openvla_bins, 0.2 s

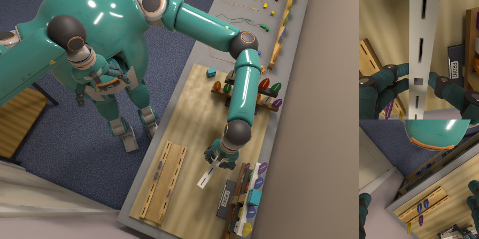R -225 -87 688, 1 37 93, 82 -54 21, 126, tips 0 -75 146, 12 74 147, -12 74 147. L 136 153 838, -10 50 86, 81 55 -22, 18, tips 0 17 144, 12 -17 147, -12 -18 146. Base. Camera 985, -1 -37 -93

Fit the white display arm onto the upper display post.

128 128 128 128 128 128 255 128 128 128 128 128 128 128 128 128 144 85 118 129 140 161 5 128 128 128 128 128 128 128 128 128 128 128 128
